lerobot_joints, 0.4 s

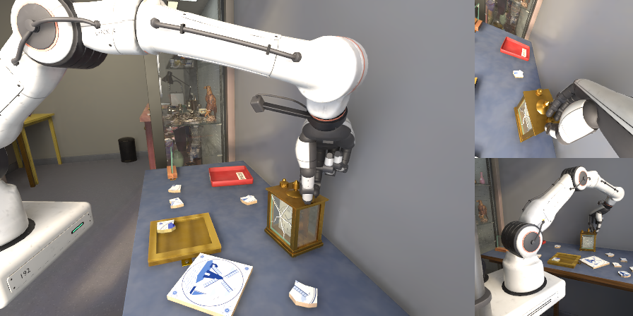R joints 5 46 58 14 84 -111, 769 80 158, -1 1 -100, 33 94 0, 13, tips 22 49 177, 34 82 178, 8 84 177, -15 61 79, -31 60 73. Torso joints 508. Base. Camera 627 -439 398, -4 95 -30, 100 4 -1
{"j1.pos": 4.6, "j2.pos": 45.6, "j3.pos": 57.8, "j4.pos": 14.0, "j5.pos": 84.2, "j6.pos": -110.7, "grip.pos": 9, "thumb_x.pos": 21.8, "thumb_y.pos": 49.0, "thumb_z.pos": 176.6, "index_x.pos": 33.6, "index_y.pos": 81.8, "index_z.pos": 177.7, "middle_x.pos": 8.4, "middle_y.pos": 84.3, "middle_z.pos": 177.5, "ring_x.pos": -14.7, "ring_y.pos": 60.8, "ring_z.pos": 79.5, "little_x.pos": -31.2, "little_y.pos": 59.6, "little_z.pos": 72.5, "t1.pos": 507.6, "forward.pos": 0.0, "left.pos": 0.0, "turn_left.pos": 0.0}

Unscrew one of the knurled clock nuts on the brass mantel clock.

{"j1.pos": 4.3, "j2.pos": 42.8, "j3.pos": 62.3, "j4.pos": 16.2, "j5.pos": 78.2, "j6.pos": -104.8, "grip.pos": 11, "thumb_x.pos": 21.8, "thumb_y.pos": 47.1, "thumb_z.pos": 176.7, "index_x.pos": 33.6, "index_y.pos": 82.9, "index_z.pos": 177.7, "middle_x.pos": 8.4, "middle_y.pos": 85.3, "middle_z.pos": 177.5, "ring_x.pos": -15.0, "ring_y.pos": 61.4, "ring_z.pos": 79.1, "little_x.pos": -30.3, "little_y.pos": 59.0, "little_z.pos": 72.8, "t1.pos": 507.6, "forward.pos": 0.0, "left.pos": 0.0, "turn_left.pos": 0.0}
